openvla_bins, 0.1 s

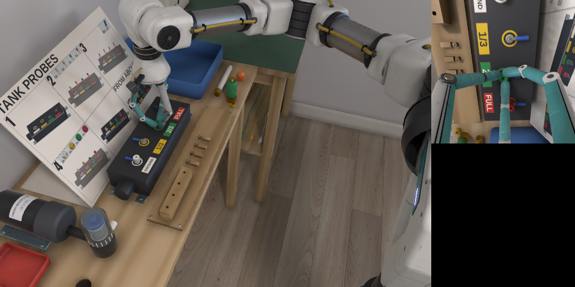R -145 -56 951, -1 68 74, -64 -57 51, 9, tips 0 -11 198, 11 -1 199, -7 8 199. Base. Camera 741, 1 -68 -73

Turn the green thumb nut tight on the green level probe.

128 128 128 128 128 128 14 128 127 128 129 129 128 127 128 128 128 128 128
